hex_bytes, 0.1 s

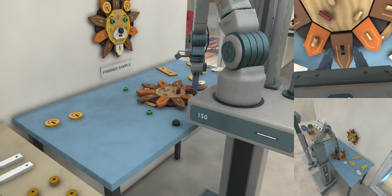R 223 430 1146, 0 100 1, 8 -1 100, 45. Base. Camera 1302, 0 39 92, 100 1 0

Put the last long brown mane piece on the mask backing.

7F97F881F800800800AE8800800800
